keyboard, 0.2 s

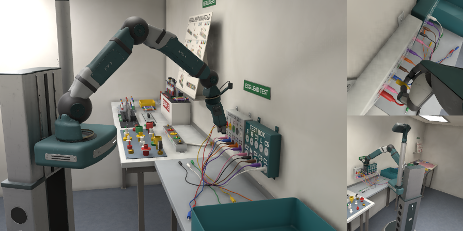R 204 387 1471, 15 72 68, 15 66 -74, 0, tips 18 35 106, 19 56 108, 7 45 63. Base. Camera 575, 0 22 98, 100 0 0

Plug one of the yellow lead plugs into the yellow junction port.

> d3 r1 w1 x1
